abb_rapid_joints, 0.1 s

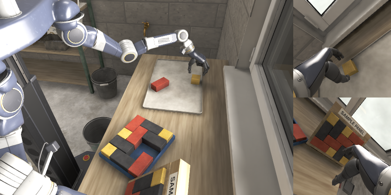R joints 91 18 -47 129 38 -105 -19, 340 -356 176, 0 0 -100, 100 0 0, 96, tips 15 -12 123, 21 106 124, 4 106 125, -13 107 122, -28 104 102. L joints 46 58 -23 36 43 -63 -41, 614 522 76, 0 -1 -100, -100 6 0, 64, tips 15 -7 125, 24 -86 125, 7 -86 125, -10 -40 66, -21 -39 59. Torso joints 562. Base. Camera 572 -522 775, -19 73 -66, 98 21 -4
T_ROB_R: MoveAbsJ [91.0,18.0,-47.3,128.9,38.3,-105.5,-19.2], vmax, fine, tool0;
T_ROB_R: g_MoveTo 96.0;
T_ROB_R: Set_thumb [14.9,-12.0,123.1];
T_ROB_R: Set_index [21.1,105.6,124.2];
T_ROB_R: Set_middle [3.9,106.3,125.3];
T_ROB_R: Set_ring [-12.6,106.7,121.6];
T_ROB_R: Set_little [-28.2,104.3,102.2];
T_ROB_L: MoveAbsJ [45.7,57.5,-22.7,36.4,42.8,-62.6,-41.4], vmax, fine, tool0;
T_ROB_L: g_MoveTo 63.9;
T_ROB_L: Set_thumb [15.1,-7.4,124.7];
T_ROB_L: Set_index [23.8,-86.1,125.2];
T_ROB_L: Set_middle [6.6,-86.5,124.9];
T_ROB_L: Set_ring [-10.1,-39.8,66.2];
T_ROB_L: Set_little [-21.1,-39.4,59.4];
Set_torso [562.3];
Set_base [0.0,0.0,0.0];

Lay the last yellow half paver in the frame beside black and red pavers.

T_ROB_L: MoveAbsJ [45.8,57.4,-22.8,36.8,42.7,-62.6,-41.2], vmax, fine, tool0;
T_ROB_L: g_MoveTo 63.8;
T_ROB_L: Set_thumb [15.2,-7.5,124.7];
T_ROB_L: Set_index [23.8,-85.9,125.2];
T_ROB_L: Set_middle [6.6,-86.6,124.9];
T_ROB_L: Set_ring [-10.1,-39.8,66.4];
T_ROB_L: Set_little [-20.8,-39.5,59.3];
Set_base [0.2,0.1,0.0];
